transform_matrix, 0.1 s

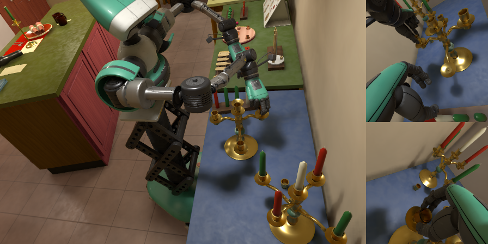R 508 -62 251, 0 -1 -100, 41 -91 1, 27, tips 17 25 125, 24 67 126, 6 67 125, -10 42 56, -22 42 51. L 399 166 274, 0 1 -100, -49 87 1, 42, tips 16 -18 124, 23 -75 125, 6 -75 125, -10 -40 66, -21 -39 60. Base. Camera 503 -861 1022, -29 65 -70, 96 20 -22
right matrix: 0.913 0.407 0.002 0.508 0.407 -0.913 -0.010 -0.062 -0.002 0.009 -1.000 0.251; gripper: 0.027; thumb: 0.017 0.025 0.125; index: 0.024 0.067 0.126; middle: 0.006 0.067 0.125; ring: -0.010 0.042 0.056; little: -0.022 0.042 0.051
left matrix: -0.869 -0.495 -0.005 0.399 -0.495 0.869 0.008 0.166 0.000 0.009 -1.000 0.274; gripper: 0.042; thumb: 0.016 -0.018 0.124; index: 0.023 -0.075 0.125; middle: 0.006 -0.075 0.125; ring: -0.010 -0.040 0.066; little: -0.021 -0.039 0.060
base: 0.000 0.000 0.000

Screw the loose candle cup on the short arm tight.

right matrix: 0.731 0.683 0.004 0.508 0.683 -0.731 -0.001 -0.062 0.002 0.003 -1.000 0.251; gripper: 0.032; thumb: 0.016 0.021 0.125; index: 0.024 0.071 0.126; middle: 0.006 0.071 0.125; ring: -0.010 0.042 0.057
left matrix: -0.869 -0.494 -0.004 0.398 -0.494 0.869 0.009 0.166 -0.001 0.009 -1.000 0.274; index: 0.023 -0.076 0.125; middle: 0.006 -0.075 0.126; ring: -0.010 -0.041 0.065
